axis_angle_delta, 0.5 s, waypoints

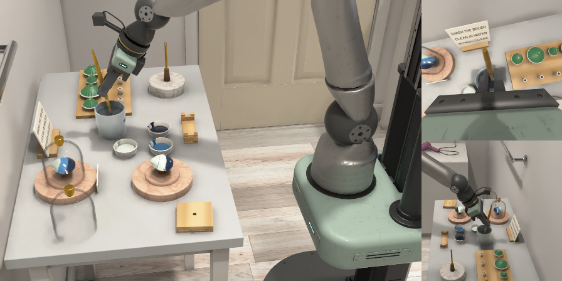R 584 -136 115, 54 -7 -84, -13 -99 0, 8. Camera 514 1023 777, -12 -81 -58, -99 14 1

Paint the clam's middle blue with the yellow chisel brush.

position: 0.0 2.1 0.0; rotation: -0.37 -0.70 -0.61 0.1; gripper: 0.0
